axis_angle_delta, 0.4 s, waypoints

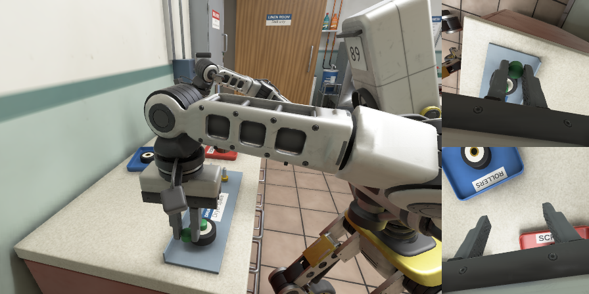R 477 -402 121, 34 -15 -93, -39 -92 1, 74. L 534 75 104, 0 0 -100, 92 -39 0, 20. Base. Camera 545 351 389, -22 -88 -43, -97 25 0

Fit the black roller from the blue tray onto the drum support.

right position: 13.6 0.6 -1.5; rotation: -0.32 -0.92 0.21 0.4
left position: 0.0 0.0 0.0; rotation: -0.43 0.90 0.06 0.1; gripper: 0.0
base: 0.0 0.0 0.0
